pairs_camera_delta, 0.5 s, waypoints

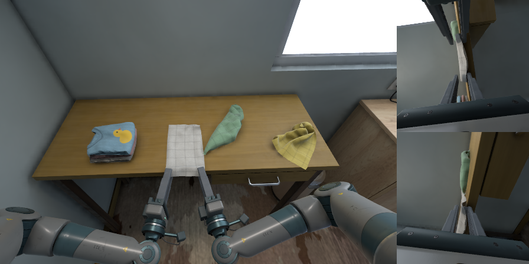R 11 152 712, -25 -71 66, 1 68 73, 28. L -108 156 707, 13 -72 68, 0 68 73, 28. Base. Head -3 49. Camera 1487, 0 -66 -75

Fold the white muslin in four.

R: position x=+2 y=+12 z=-13 | L: position x=+1 y=+12 z=-12 rotation rx=-0.1 ry=+0.0 rz=+0.0 | base forward=+0 left=+0 turn_left=+0.0
